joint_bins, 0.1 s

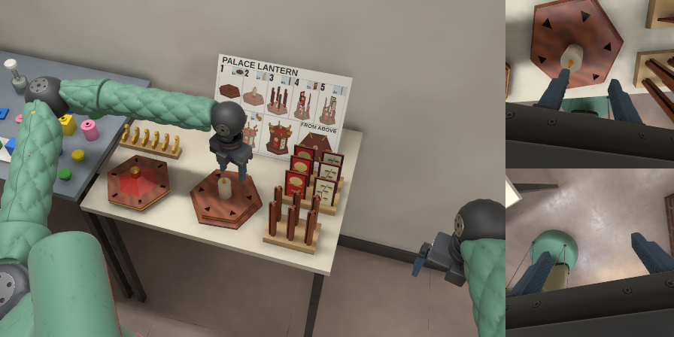R joints 15 113 6 118 119 -97 28, 510 -537 340, 0 0 -100, 0 -100 0, 110. L joints 101 37 -90 114 100 -92 72, 666 59 157, 0 -1 -100, -9 -100 1, 55. Torso joints 467. Base. Camera -48 -439 1236, 54 33 -78, 50 -87 -2

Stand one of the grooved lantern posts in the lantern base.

128 128 128 128 128 128 128 255 129 120 131 123 131 126 127 127 128 128 128 128
